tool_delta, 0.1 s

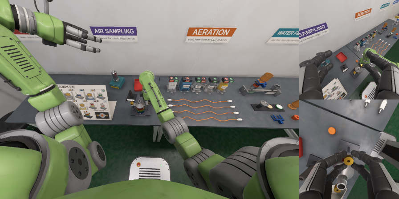R -14 644 422, 0 100 0, 34 0 -94, 9, tips 19 -12 146, 18 12 147, -18 12 147, -18 -12 147. L -235 190 418, 56 57 60, 73 0 -68, 85, tips 18 50 147, 18 -50 147, -18 -50 147, -18 50 147. Base. Camera 785, 0 82 57, 100 0 0

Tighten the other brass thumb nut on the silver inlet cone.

R499499501500500465492t500505500i500495500m500494500r500500499 L500500500500500500501t500500500i500500500m500500500r500501500 B500500500
